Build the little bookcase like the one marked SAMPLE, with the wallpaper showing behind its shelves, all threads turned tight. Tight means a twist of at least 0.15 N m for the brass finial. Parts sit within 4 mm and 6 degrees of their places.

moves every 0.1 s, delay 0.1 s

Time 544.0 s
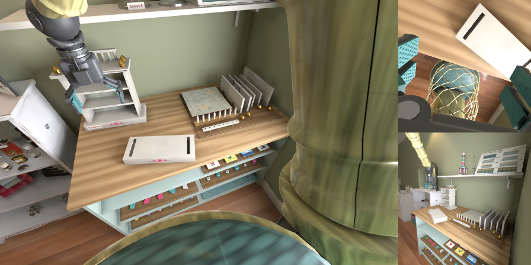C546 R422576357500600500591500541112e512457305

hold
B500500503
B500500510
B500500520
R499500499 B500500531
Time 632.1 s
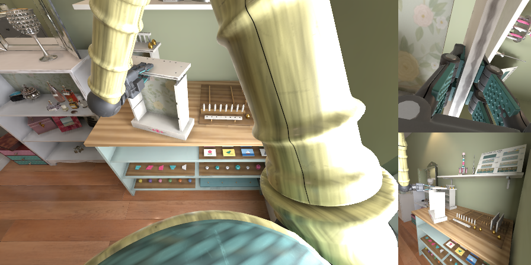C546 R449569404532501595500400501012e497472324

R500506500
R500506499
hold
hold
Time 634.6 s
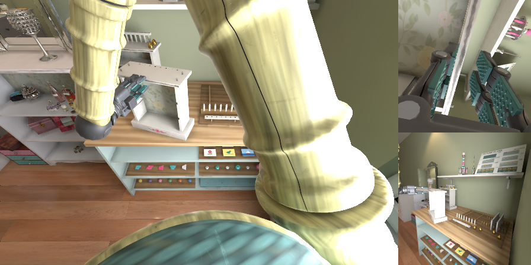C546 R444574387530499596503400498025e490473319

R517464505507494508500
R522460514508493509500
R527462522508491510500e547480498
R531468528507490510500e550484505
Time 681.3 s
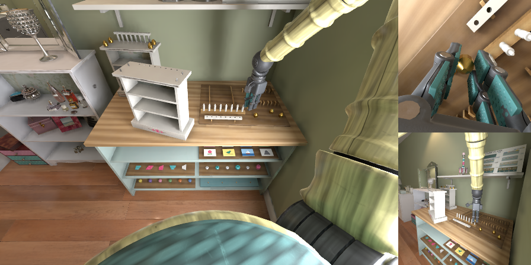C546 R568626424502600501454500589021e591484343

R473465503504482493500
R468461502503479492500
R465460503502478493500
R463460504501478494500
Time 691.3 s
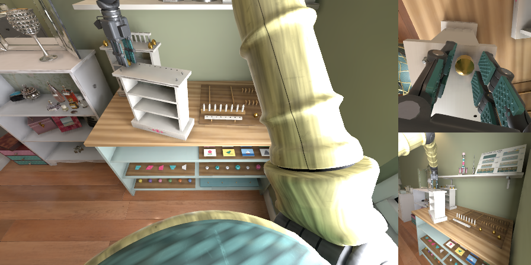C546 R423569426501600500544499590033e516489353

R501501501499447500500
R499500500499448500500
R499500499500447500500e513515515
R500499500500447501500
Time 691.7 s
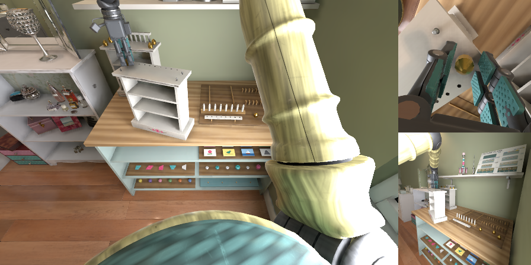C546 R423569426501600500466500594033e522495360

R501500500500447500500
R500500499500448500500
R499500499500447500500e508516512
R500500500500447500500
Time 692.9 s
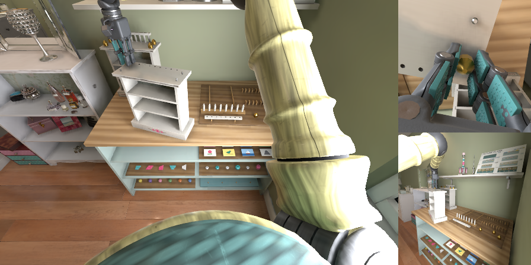C546 R423569426500600500408500539021e527502366

R500500500500555500500
R499500499500555500500e489486487
R499500499500555499500
R500501500500556500500
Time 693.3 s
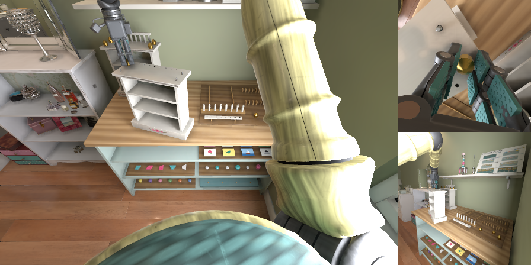C546 R423569426500600500477500597021e523496361

R500501500500556500500e487486486
R500501500500555499500
R500501500500555499500
R500501500500556500500e484488483
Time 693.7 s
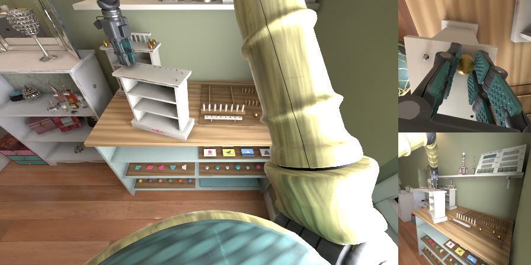C546 R423569426500600500557500582021e517490354

R500501500500555500500
R500501500500555499500
R500501500500556499500e480491482
R499502500500556499500
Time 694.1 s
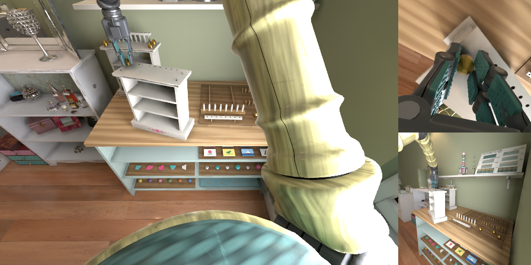C546 R423569426500600500599500513021e509485346

R500502500500555499500
R500502500501555499500
R500502501501556499500e478496482
R500502501500555500500
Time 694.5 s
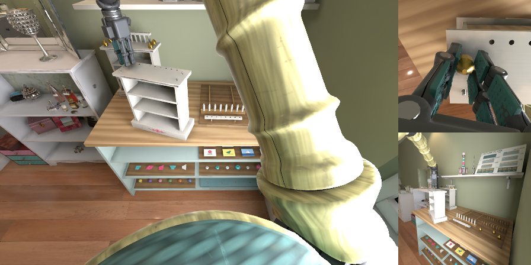C546 R423569426500600500576500435021e500482338

R501502501500555500500
R500502500500555499500
R499503499500555499500
R500503500500551499500
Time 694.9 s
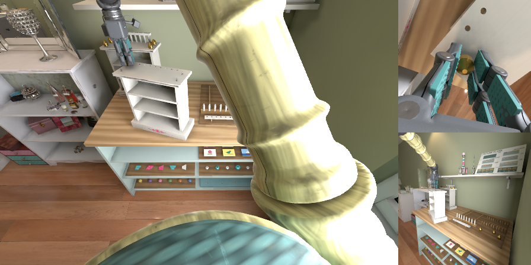C546 R423568426500600500503500400021e490481330

R501502500500547499500e481504488
R500502500501539500500e493501495
R500502500501526500500e501500500
R500502500500514500500
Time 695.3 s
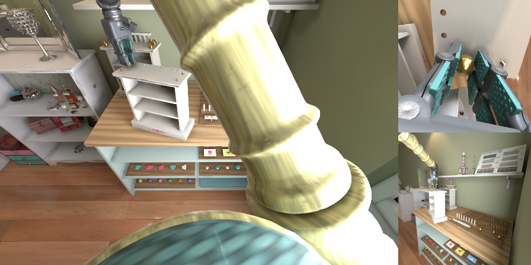C546 R423568426500600500442500418021e482482325

hold
hold
hold
hold
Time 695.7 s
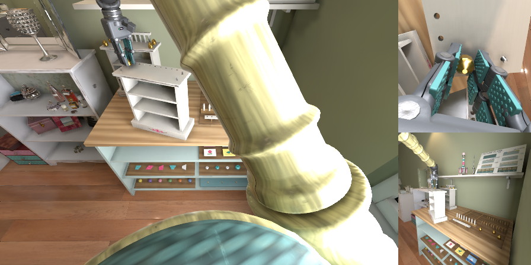C546 R423568426500600500436500423021e482482325

R500502500500493500512
R500502500500483499500
R500502500500467500500
R500500500500452500500
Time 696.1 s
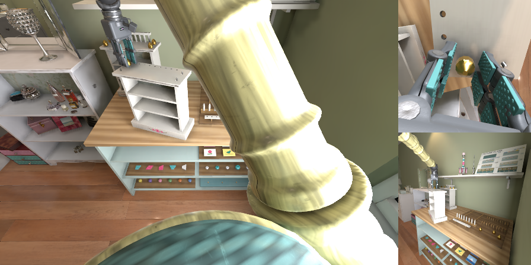C546 R423569426501600500450500413033e483482326

R500499500500445500500e526497519
R500499499499445500500
R500500500499445500500
R500499500500445501500
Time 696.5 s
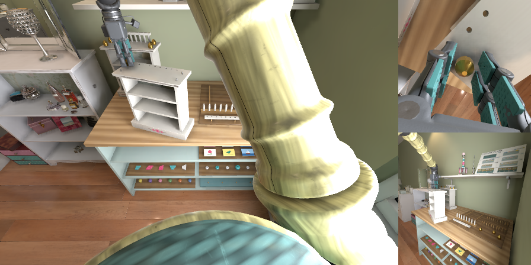C546 R423569426501600500528500404033e493481333

R499499499500445501500e526503520
R500499499500445500500
R500500500499445500500
R499500500499445500500
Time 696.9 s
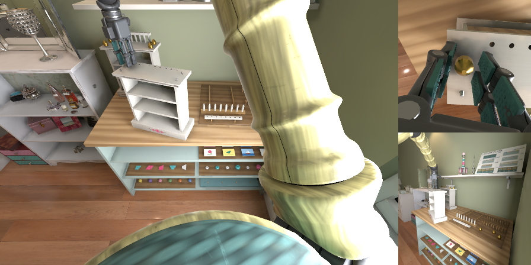C546 R423569426501600500590500457033e504482341

R499500500500444500500e522510520
R500500500500445500500
R500499500500445501500
R500499499499445500500
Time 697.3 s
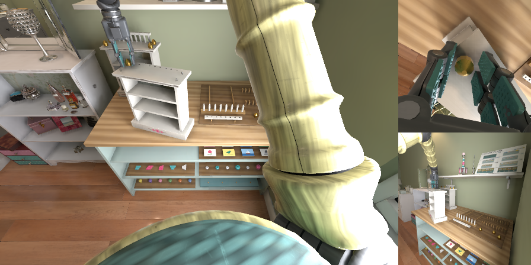C546 R423569426501600500593499538033e512487349

R500500499500445500500e517514518
R500500500500445500500
R500500500500444500500
R499499500500444500500e513516516
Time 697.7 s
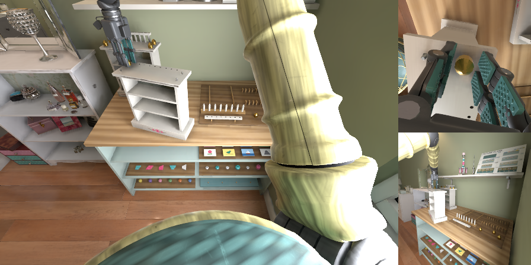C546 R423569426501600500534500594033e519492356

R500500499500445500500
R500500500499445500500
R500500500499445500500e510516514
R499500499500445500500
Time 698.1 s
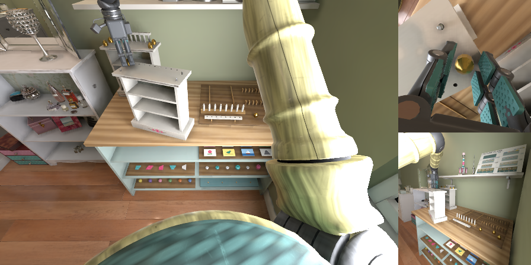C546 R423569426500600500453500588033e525498363

R500500500500445500500
R500499500500445500500e508516511
R500500499500446500500
R500500500500449500484
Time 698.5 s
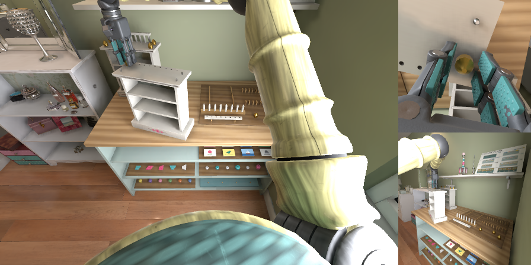C546 R423569426500600500403500525033e528505368

R500500499500468500500
R500500499500492500500
R499500499500520500500e499499499
R500500500500542500500
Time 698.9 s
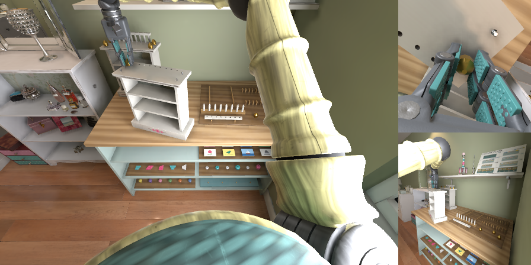C546 R423569426500600500400500492021e530508370

R500500500500552500496
R500500500500555500500
R499500500500555500500e493487490
R500500500500555500500
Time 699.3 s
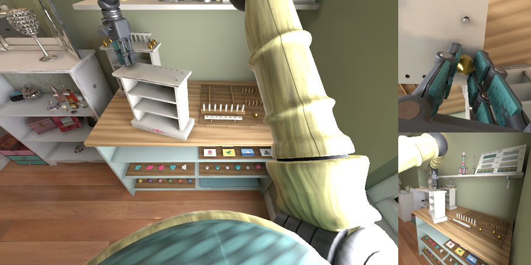C546 R423569426500600500423500564021e527503366

R500500500500555500500
R500501500500555500500e490485487
R499501500500556499500
R500501500500555499500e488486486
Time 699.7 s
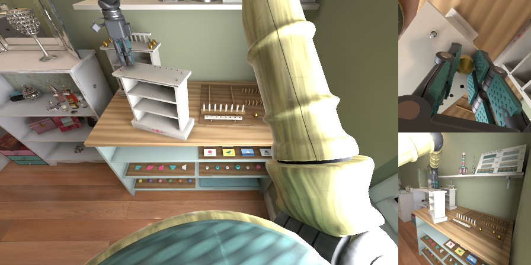C546 R423569426500600500496500600021e524497362

R500501500500555499500
R500501500500556500500
R500501500501556499500e485487484
R500501500501555499500
